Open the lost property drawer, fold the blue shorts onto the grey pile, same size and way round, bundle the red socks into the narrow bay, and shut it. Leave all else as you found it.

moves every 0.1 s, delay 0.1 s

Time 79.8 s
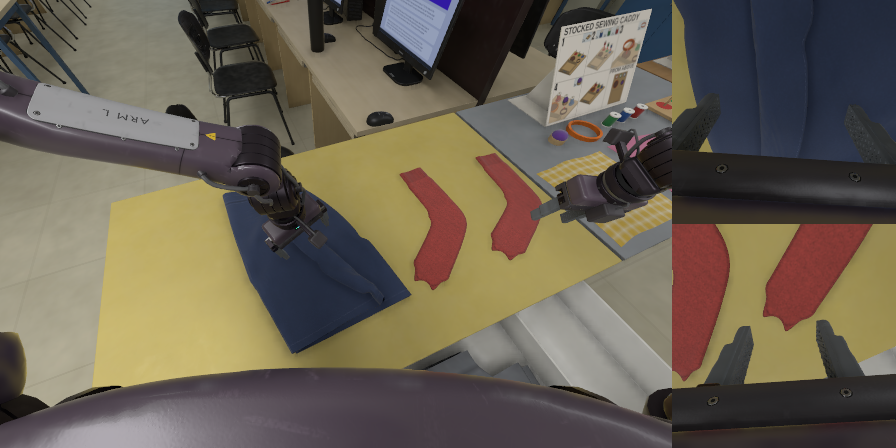C556 R613613331493596526600509495055e631551241 L481634332513597520425523438110e411527299 E500555

L489504509e488513498
hold
L499499499
hold
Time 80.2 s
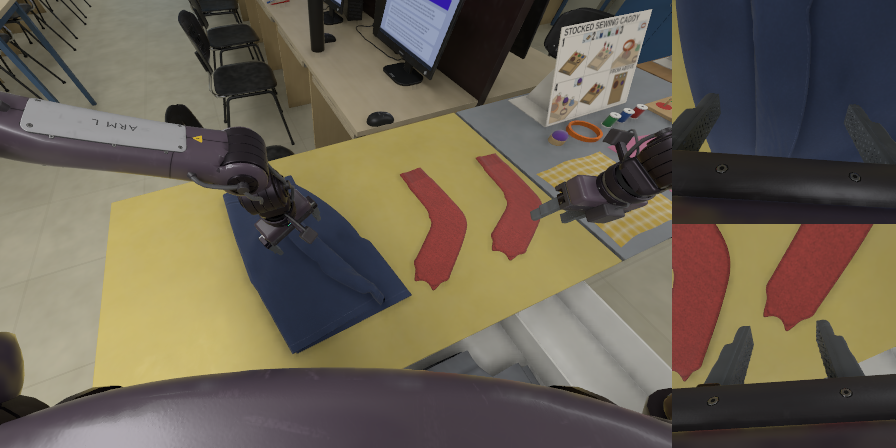C556 R613613331493596526600509495055e631551241 L478635335514596523427526437110e408531298 E500555

hold
hold
L500504501
L503509502501500500500
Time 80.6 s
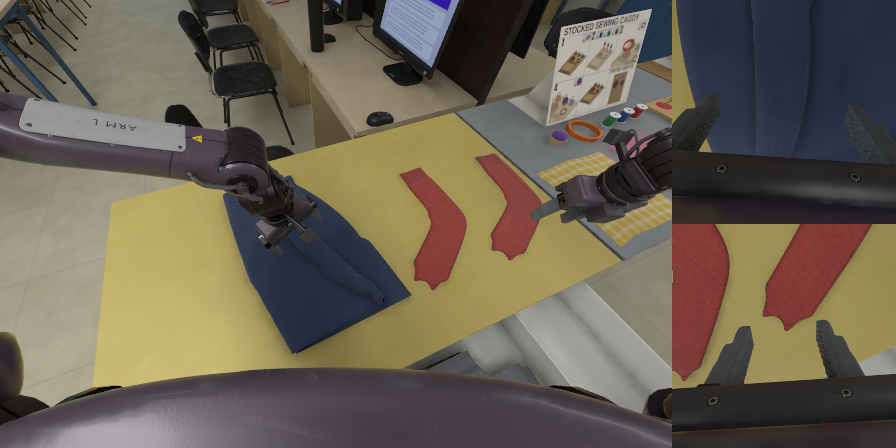C556 R613613331493596526600508495055e631551241 L479636335514596523427525437110e408531298 E500555

L504511502
L503510502
L503510502
L503509503
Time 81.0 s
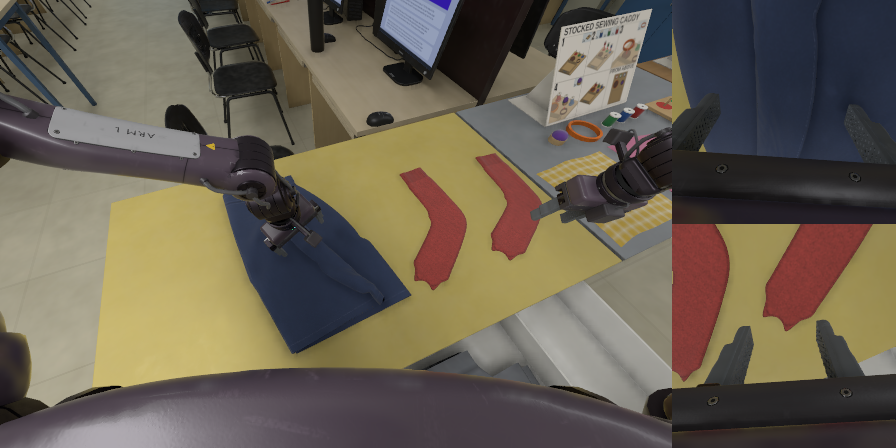C556 R613613331493596526600509495055e631551241 L480641336514596523427526437110e410534300 E500555

L505505505
L509501507
L510499508
L510499508
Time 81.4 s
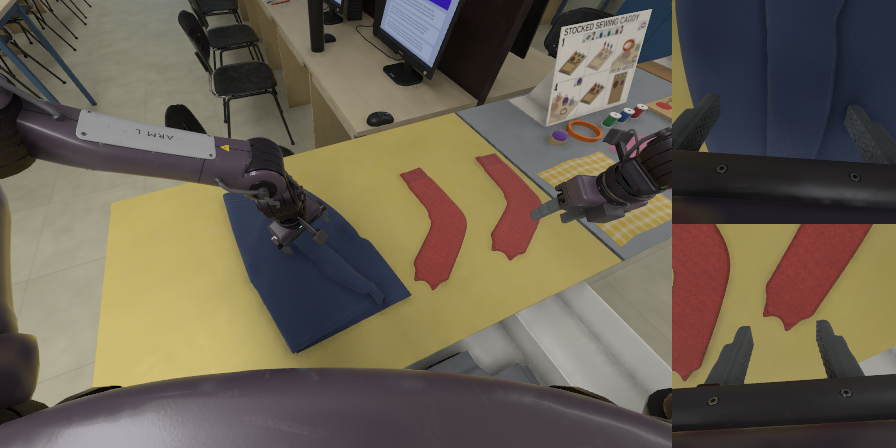C556 R613613331493596526600509495055e631551241 L484642340514596523427526437110e414536303 E500555

L509499508
L509499508
L509499508
L510499507
